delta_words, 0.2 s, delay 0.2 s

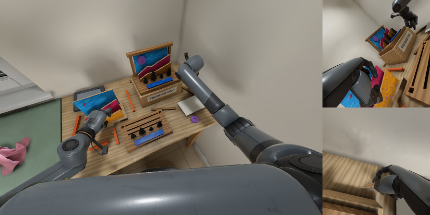R 154 569 548, -48 86 19, 87 44 20, 0, tips 36 77 94, 30 110 120, 6 40 65, -13 37 60. L -267 525 270, -6 86 50, -19 48 -86, 8, tips 18 -29 108, 25 -64 109, 6 -44 75, -13 -40 66. Base. Head -4 57. Camera 638, 0 84 54, 100 0 0

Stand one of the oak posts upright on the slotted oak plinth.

R right 15 down 6 near 10 tipaway 3 ccw 14 tipright 10t500500500i500500500m500501501r500500500 L right 0 close 1t500501501i500499500m500500500r500500500 B500500500
